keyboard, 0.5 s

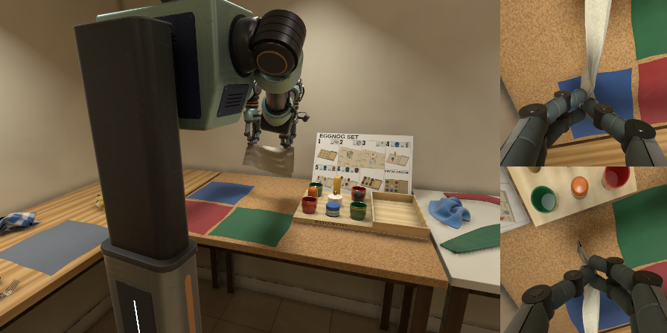R 156 254 1191, -5 100 -3, -58 -6 -81, 0, tips 0 3 143, 12 14 146, -12 13 145. L 5 254 1300, 0 100 0, -59 0 -81, 0, tips 0 8 146, 12 -5 148, -12 -5 146. Base. Camera 510, -1 28 96, 100 2 0

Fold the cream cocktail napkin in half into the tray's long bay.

R> a44 r9 w5 k5 e7 j8 L> a29 r10 w21 e7
